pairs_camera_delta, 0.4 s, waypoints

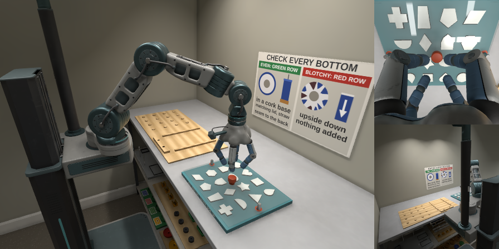R 169 139 787, 2 91 40, 34 -39 86, 46, tips 0 -32 157, 33 0 157, 0 33 157, -33 0 157. Base. Camera 558, -1 -92 -40

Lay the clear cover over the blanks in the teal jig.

position x=-1 y=-55 z=-24 rotation rx=+0.0 ry=-0.1 rz=+0.2 grip=+1 thumb thumb_x=+0 thumb_y=-1 thumb_z=+0 index index_x=+0 index_y=+0 index_z=+0 middle middle_x=+0 middle_y=+1 middle_z=+0 ring ring_x=+1 ring_y=+0 ring_z=+0 | base forward=+0 left=+0 turn_left=+0.0
